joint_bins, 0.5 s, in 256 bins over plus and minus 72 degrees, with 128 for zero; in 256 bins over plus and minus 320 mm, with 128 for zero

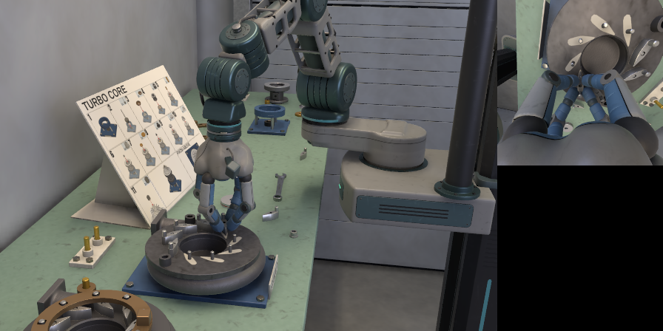R joints 7 -76 30 91 0 58 93, 377 378 92, 0 0 -100, 92 -40 0, 14, tips 0 -15 157, 17 0 157, 0 18 157, -17 0 156. Torso joints 573. Base. Camera 160 1299 555, 17 -92 -35, -98 -19 1

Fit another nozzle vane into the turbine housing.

128 128 129 128 128 127 128 1 128 125 130 134 128 131 128 134 130 123 128 131 128 128 128 128
